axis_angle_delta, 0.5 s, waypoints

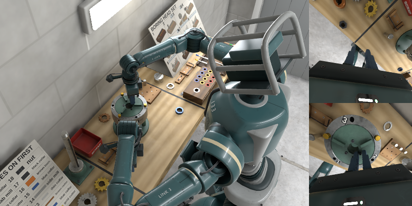R 506 -13 161, 0 0 -100, 71 -71 0, 12. L 313 270 199, 0 0 -100, 52 -85 0, 30. Base. Camera -70 725 1219, 35 -55 -76, -85 -53 0

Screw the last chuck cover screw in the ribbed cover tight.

right position: 0.0 0.0 0.0; rotation: -0.04 -0.04 -1.00 6.4; gripper: 0.0
base: 0.0 0.0 0.0
